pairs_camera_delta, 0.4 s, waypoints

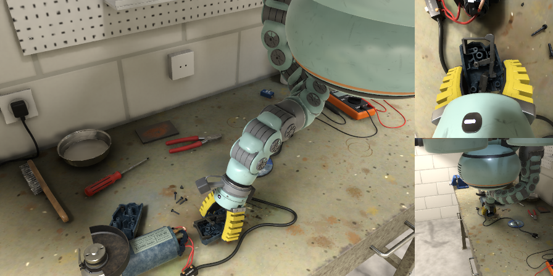R 24 198 827, -35 87 34, -56 -48 67, 58. Camera 667, 0 -81 -59

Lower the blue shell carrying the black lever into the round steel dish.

position x=+0 y=-3 z=-2 rotation rx=+0.0 ry=+0.0 rz=+0.1 grip=-10
